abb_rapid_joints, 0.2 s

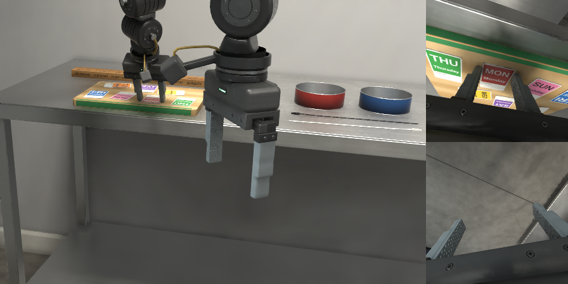R joints -44 130 22 113 -53 15 141, 448 -452 134, 0 0 -100, 0 100 0, 110. L joints 100 12 -132 89 -68 -9 -138, 601 260 33, 25 37 -90, -83 56 0, 49. Torso joints 747. Base. Camera 124 -1000 400, 44 83 -34, 89 -45 4
T_ROB_R: MoveAbsJ [-43.7,130.1,21.7,113.4,-52.7,14.7,141.1], vmax, fine, tool0;
T_ROB_R: g_MoveTo 110.0;
T_ROB_L: MoveAbsJ [100.4,12.4,-131.5,88.6,-68.4,-8.7,-138.3], vmax, fine, tool0;
T_ROB_L: g_MoveTo 48.8;
Set_torso [747.5];
Set_base [0.0,0.0,0.0];

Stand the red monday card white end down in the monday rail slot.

T_ROB_R: MoveAbsJ [-43.6,130.1,21.7,113.5,-52.7,14.7,141.2], vmax, fine, tool0;
T_ROB_L: MoveAbsJ [101.8,13.7,-131.1,90.2,-69.0,-8.3,-137.4], vmax, fine, tool0;
T_ROB_L: g_MoveTo 37.3;
Set_base [0.1,0.0,0.0];
